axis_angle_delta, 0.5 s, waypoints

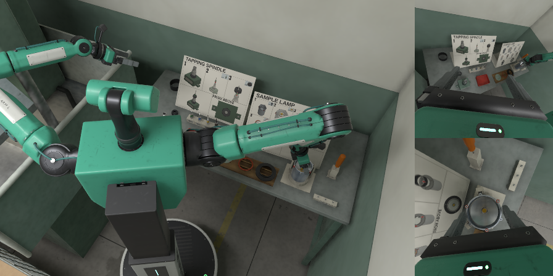R 203 -705 962, -1 -33 -94, -100 2 0, 85. L 562 42 1346, 23 -78 -58, -85 -45 27, 110. Base. Camera -562 -188 2283, 59 -5 -81, -9 -100 -1

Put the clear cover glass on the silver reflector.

right position: 0.5 0.9 2.0; rotation: 0.08 0.10 0.99 1.0; gripper: 9.0
left position: 0.0 0.0 0.0; rotation: -0.72 -0.69 0.10 0.1
base: 0.0 0.0 0.0
